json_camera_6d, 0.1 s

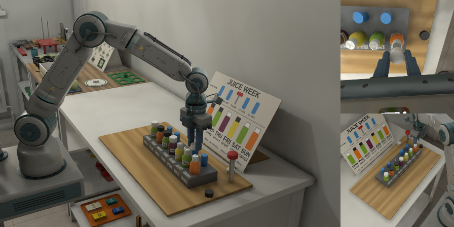R 82 104 1250, -1 93 38, 57 31 -76, 28. Base. Camera 1576, 1 -92 -38
{"arm": {"position": [0.082, 0.104, 1.250], "rotation": [0.818, -0.213, 0.534, 0.575, 0.313, -0.756], "gripper": 0.028}, "base": [0.000, 0.000, 0.000]}

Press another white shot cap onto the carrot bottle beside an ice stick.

{"arm": {"position": [0.083, 0.112, 1.257], "rotation": [0.819, -0.215, 0.533, 0.574, 0.315, -0.756], "gripper": 0.018}, "base": [0.000, 0.000, 0.000]}
